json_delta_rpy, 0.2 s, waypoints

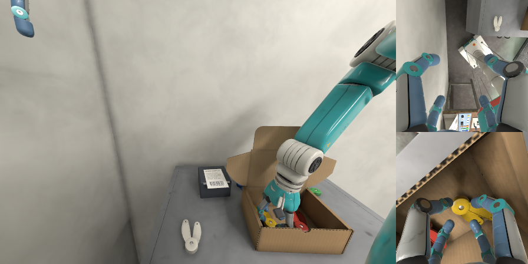R 235 -428 938, 12 0 -99, 83 -55 10, 41, tips 0 -27 123, 27 0 123, 0 27 123, -27 0 123. L 456 34 1381, -3 -4 -100, 9 -100 3, 89, tips 0 51 123, 51 0 123, 0 -51 123, -51 0 123. Base. Head -40 17. Camera 147 -60 1301, 73 -62 -30, -65 -76 0

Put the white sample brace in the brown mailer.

{"right": {"position": {"x": -1.2, "y": -2.3, "z": 32.8}, "grip": 0.33, "thumb": {"thumb_x": 0.0, "thumb_y": 0.5, "thumb_z": 0.0}, "index": {"index_x": -0.1, "index_y": 0.0, "index_z": -0.4}, "middle": {"middle_x": 0.0, "middle_y": -0.2, "middle_z": -0.1}, "ring": {"ring_x": 0.2, "ring_y": 0.0, "ring_z": -0.1}}, "left": {"position": {"x": -0.3, "y": 0.1, "z": 0.2}, "thumb": {"thumb_x": 0.0, "thumb_y": 0.1, "thumb_z": 0.0}, "index": {"index_x": 0.4, "index_y": 0.0, "index_z": 0.0}, "middle": {"middle_x": 0.0, "middle_y": -0.3, "middle_z": 0.0}, "ring": {"ring_x": -0.4, "ring_y": 0.0, "ring_z": 0.0}}}
